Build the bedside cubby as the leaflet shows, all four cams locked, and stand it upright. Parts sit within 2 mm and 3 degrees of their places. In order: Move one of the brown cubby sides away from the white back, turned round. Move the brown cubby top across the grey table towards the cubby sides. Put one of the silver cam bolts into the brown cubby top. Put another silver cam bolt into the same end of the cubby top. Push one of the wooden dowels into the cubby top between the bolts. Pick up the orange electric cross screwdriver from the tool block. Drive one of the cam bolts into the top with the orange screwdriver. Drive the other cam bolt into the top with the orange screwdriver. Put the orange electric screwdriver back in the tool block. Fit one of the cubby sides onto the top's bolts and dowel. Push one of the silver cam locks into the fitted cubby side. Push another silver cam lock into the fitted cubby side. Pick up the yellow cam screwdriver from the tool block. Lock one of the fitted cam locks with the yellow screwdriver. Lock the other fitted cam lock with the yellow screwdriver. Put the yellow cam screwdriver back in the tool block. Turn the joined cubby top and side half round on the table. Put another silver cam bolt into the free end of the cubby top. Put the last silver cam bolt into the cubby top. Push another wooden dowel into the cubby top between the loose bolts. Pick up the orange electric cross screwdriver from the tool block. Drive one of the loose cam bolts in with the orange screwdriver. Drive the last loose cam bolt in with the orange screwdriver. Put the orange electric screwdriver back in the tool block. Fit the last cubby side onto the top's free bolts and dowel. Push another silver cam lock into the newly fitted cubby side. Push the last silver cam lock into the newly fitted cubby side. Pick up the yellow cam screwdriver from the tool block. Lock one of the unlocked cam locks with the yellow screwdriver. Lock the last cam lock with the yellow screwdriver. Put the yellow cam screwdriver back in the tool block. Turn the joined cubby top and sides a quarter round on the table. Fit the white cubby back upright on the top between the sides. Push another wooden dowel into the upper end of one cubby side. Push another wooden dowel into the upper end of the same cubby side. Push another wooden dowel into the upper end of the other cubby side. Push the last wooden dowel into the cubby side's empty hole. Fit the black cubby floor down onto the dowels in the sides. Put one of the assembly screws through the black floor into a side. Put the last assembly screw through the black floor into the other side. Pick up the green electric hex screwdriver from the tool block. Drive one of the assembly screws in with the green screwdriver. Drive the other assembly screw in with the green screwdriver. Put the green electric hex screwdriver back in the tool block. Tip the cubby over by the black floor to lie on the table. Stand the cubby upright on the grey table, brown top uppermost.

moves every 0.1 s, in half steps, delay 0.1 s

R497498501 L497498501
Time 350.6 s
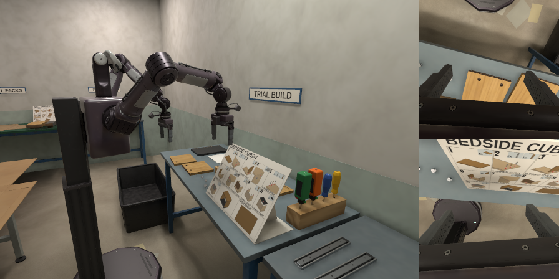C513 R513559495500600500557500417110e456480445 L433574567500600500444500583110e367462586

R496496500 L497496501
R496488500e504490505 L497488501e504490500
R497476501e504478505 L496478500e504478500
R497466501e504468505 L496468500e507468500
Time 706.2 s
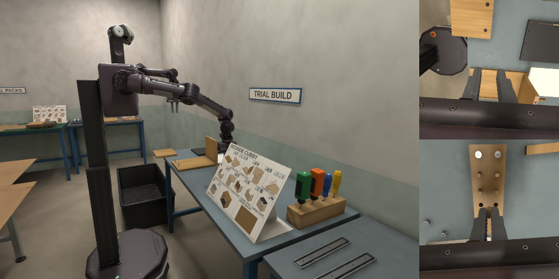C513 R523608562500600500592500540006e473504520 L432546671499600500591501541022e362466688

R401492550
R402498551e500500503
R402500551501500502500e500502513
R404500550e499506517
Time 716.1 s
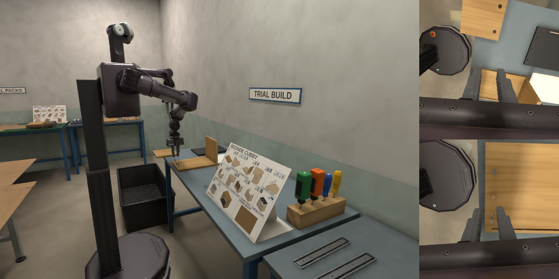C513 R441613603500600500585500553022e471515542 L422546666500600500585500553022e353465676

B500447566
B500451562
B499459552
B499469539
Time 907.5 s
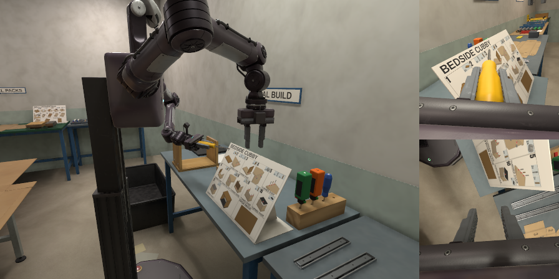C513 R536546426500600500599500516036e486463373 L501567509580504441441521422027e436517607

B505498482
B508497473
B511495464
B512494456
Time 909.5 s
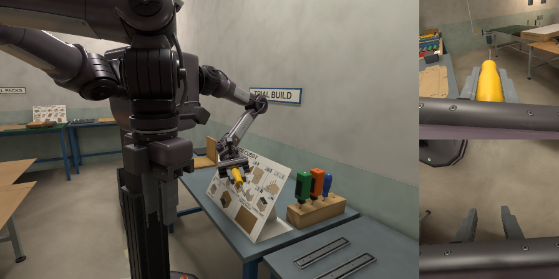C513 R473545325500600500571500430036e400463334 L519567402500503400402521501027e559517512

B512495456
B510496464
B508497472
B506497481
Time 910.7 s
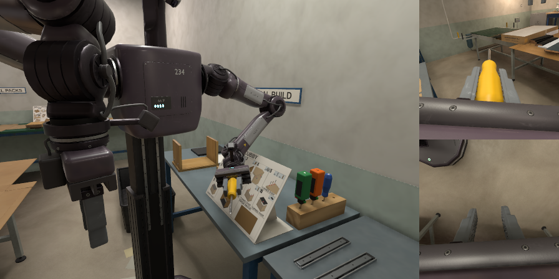C513 R457545317500600500561500421036e387463335 L513567387486503401403521514027e568517491

hold
hold
L518490513502496504500
L540480524503494505500
L563470539505490509500
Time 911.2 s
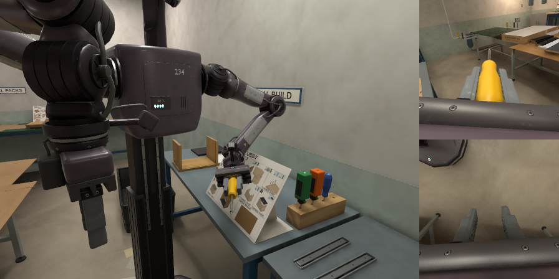C513 R457545317500600500561500421036e387463335 L515567388488504401403519513027e568516492

L580462549507488512500
L586458552507488512500
L588458551507486512500
L587458549507486512500
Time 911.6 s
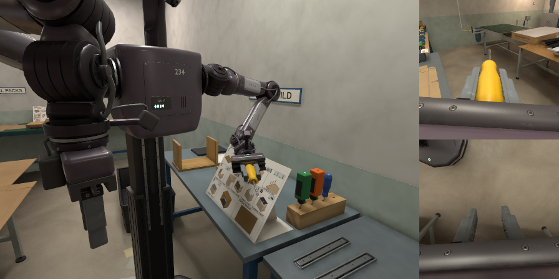C513 R457545317500600500561500421036e387463335 L532559398495508400401511506027e565499509

L587458549507486512500
L588460551508486511500
L588460551509486513500
L589462553507484514500
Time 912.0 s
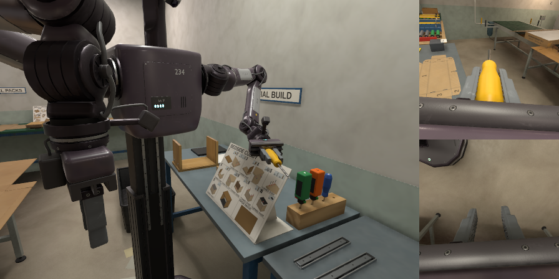C513 R457545317500600500561500421036e387463335 L551550408505514401400501495027e552482525

L590466555507484514500
L590472555507484514500
L591476554509484513500
L594482555510482515500
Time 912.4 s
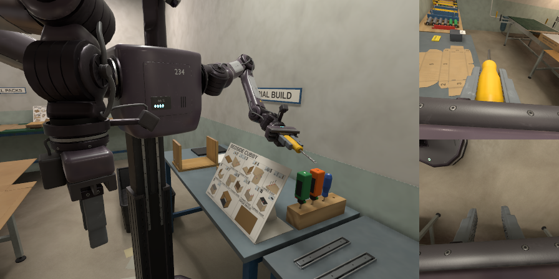C513 R457545317500600500561500421036e387463335 L571543420514521403402491484027e539470532

L592486555508482516500
L592490555508482516500e485494506
L593494557511482517500e491502505
L593500557511480517500
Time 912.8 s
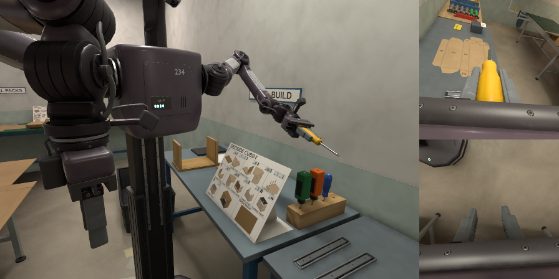C513 R457545317500600500561500421036e387463335 L592540432523531408407481470027e533466534

L591502558511480517500
L591502558511480517500
L591502556511480517500
L587508554512478519500
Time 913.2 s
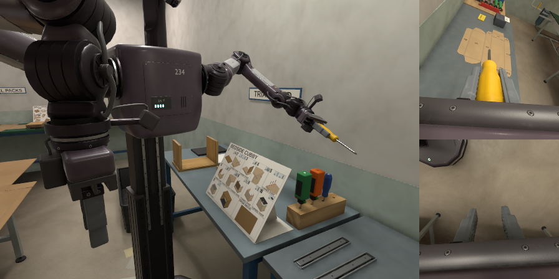C513 R457545317500600500561500421036e387463335 L614541445531542415415472455027e535466534

L582512554514476522500
L570516547514476522500
L556520538514474522500e528510485
L538524530514474522500e525512487
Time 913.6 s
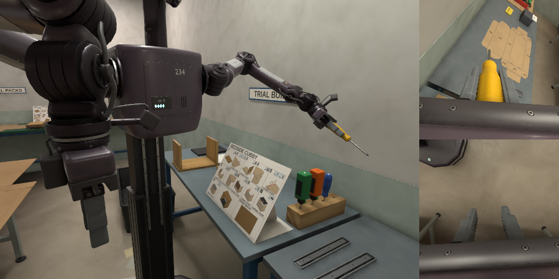C513 R457545317500600500561500421036e387463335 L632544456537556426430464438027e541467531

L524528524517474523500
L513532516517474523500
L506532511514476522500
L499534507514476522500
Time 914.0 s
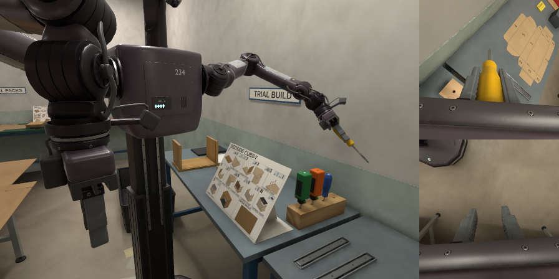C513 R457545317500600500561500421036e387463335 L640551462539570441451461422027e545469528

L497536506515474524500
L494536505515476524500
L494534505514476522500
L495534507514474522500
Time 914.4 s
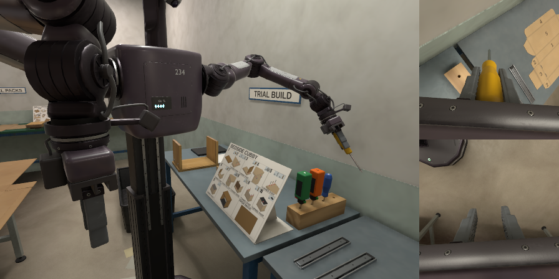C513 R457545317500600500561500421036e387463335 L640559463535583456474463411027e551472524

L494534505514476522500
L494534505515476524500
L494534505515474524500
L492534506514474522500
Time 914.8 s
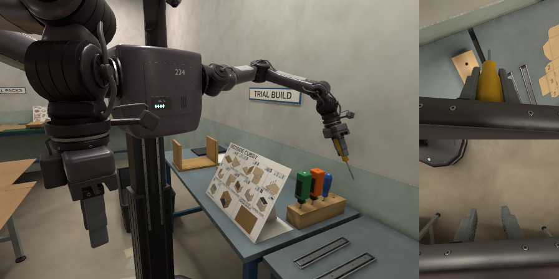C513 R457545317500600500561500421036e387463335 L639567464526592471498471404027e558479519

L491534505514476522500
L491534505515476524500
L491532505515476524500
L489532506515476524500e535554425
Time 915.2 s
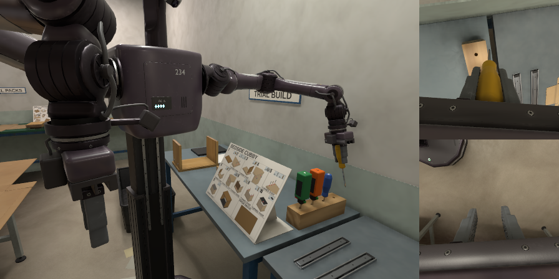C513 R457545317500600500561500421036e386463335 L639575465513598485521483404027e565493510

L488532504514476522500e533534422
L489524501511480517500e529510431
L492514502508486511500e525494444
L495504503505494506500e511490465
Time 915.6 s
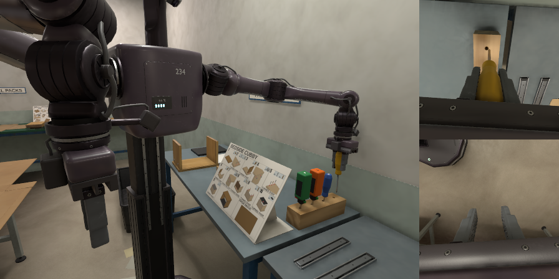C513 R457545317500600500561500421036e386463335 L637583466498600496539497408027e571500495

hold
hold
hold
hold
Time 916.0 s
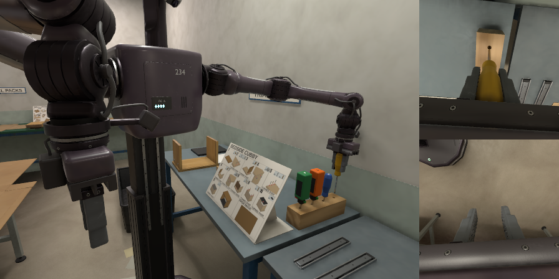C513 R457545317500600500561500421036e386463335 L637584466495600498541501409027e573499492

hold
L496496500
hold
hold
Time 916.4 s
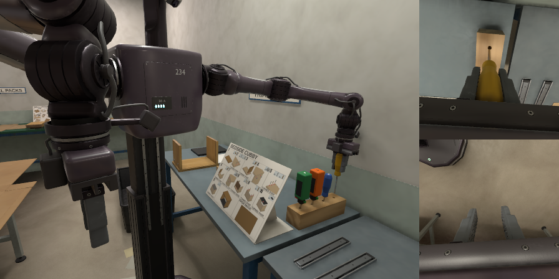C513 R457545317500600500561500421036e386463335 L637584466495600498541501409027e573499492

L494496501
hold
hold
L496510497
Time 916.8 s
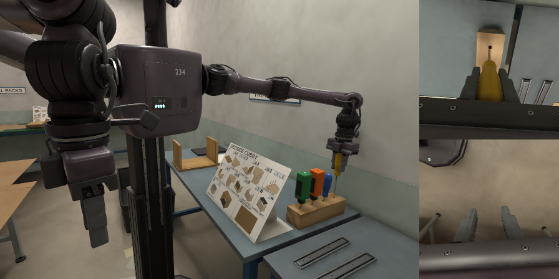C513 R457545317500600500561500421036e386463335 L637583466495600498541501409027e573498492

L495522498498498501500
L495524498
L496520500
L496518500
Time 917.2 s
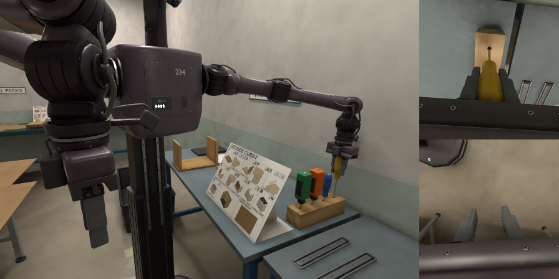C513 R457545317500600500561500421036e386463335 L636588466494600498542500409027e573500491

L496516500
L496508500
hold
hold
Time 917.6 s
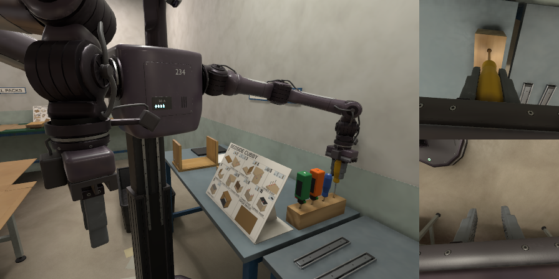C513 R457545317500600500561500421036e386463335 L637592466495600498542500409027e573502490

hold
hold
hold
L495496503
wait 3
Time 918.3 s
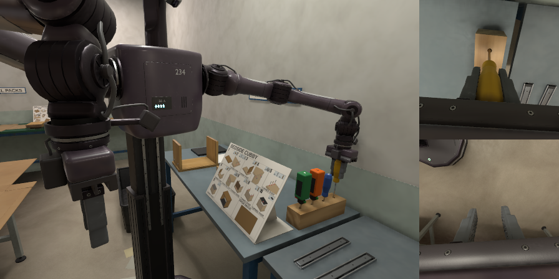C513 R457545317500600500561500421036e386463335 L636591466495600498542500409027e573501490

L496514500
L496530500
L496536500
L496536500
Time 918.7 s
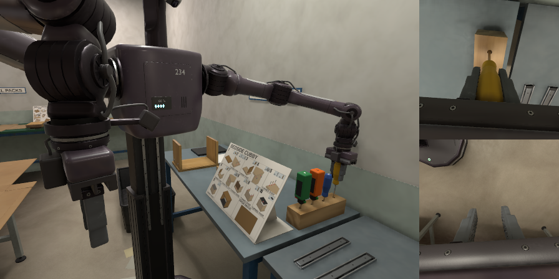C513 R457545317500600500561500421036e386463335 L636595466495600498542500409027e573503489

L496534500
L496532500
L496518500
hold
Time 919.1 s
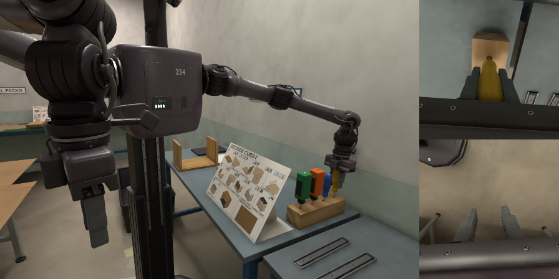C513 R457545317500600500561500421036e386463335 L636603466494600498542500409027e573507484

hold
L494496501500500500529
hold
L496498500
hold
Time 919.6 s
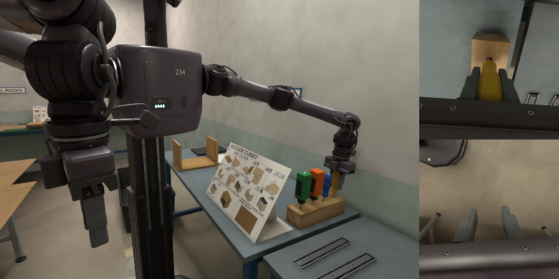C513 R457545317500600500561500421036e386463335 L636604466494600498542500409034e573508484

hold
hold
L496494500
L496482500
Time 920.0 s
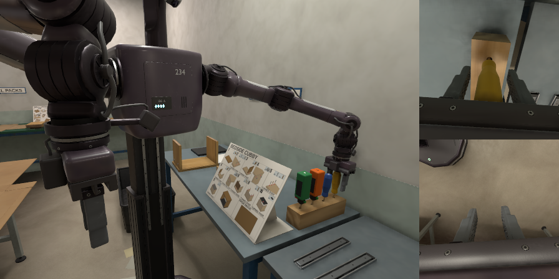C513 R457545317500600500561500421036e386463335 L636604466494600498542500409056e573508483

L496466502
L495446503
L494432501
L494428501
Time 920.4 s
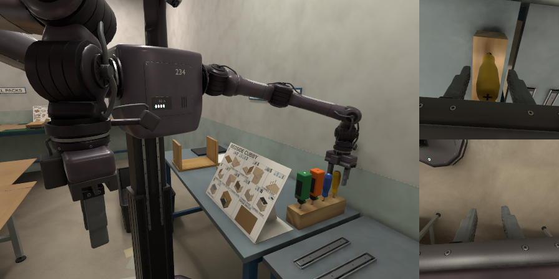C513 R457545317500600500561500421036e386463335 L637595466494600498542500409056e573504487

L494430501e502466512
L496442500e501470506
L496458500e501476502
L496478500
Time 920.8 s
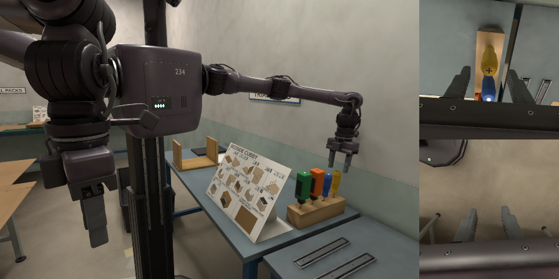C513 R457545317500600500561500421036e386463335 L636582466495600498542500409056e573497492

hold
hold
hold
hold
L483494516
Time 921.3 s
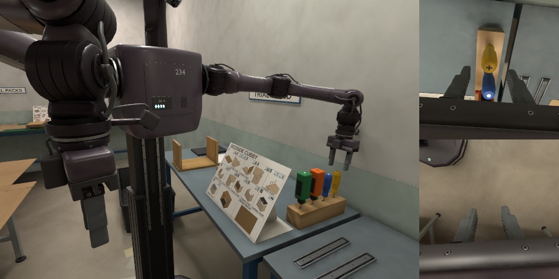C513 R457545317500600500561500421036e386463335 L636581466494600498542500409056e573495493

L469492532
L455490553
L448488564
L453488556
